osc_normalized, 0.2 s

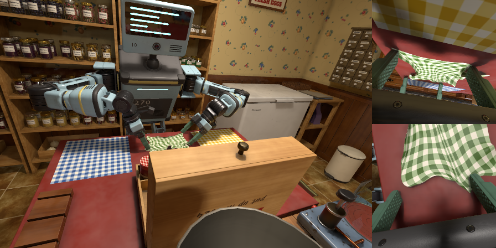R 452 -82 15, -2 40 -92, 100 7 1, 101. L 451 124 16, 1 -69 -72, 100 1 0, 100. Base. Camera 1152 -178 468, -83 34 -45, 33 94 11

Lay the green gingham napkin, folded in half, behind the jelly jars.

[0.000, 0.025, 0.011, 0.000, 0.000, 0.000, -0.85, -0.002, -0.007, 0.013, 0.000, 0.000, 0.000, -0.85, 0.000, 0.000, 0.000]
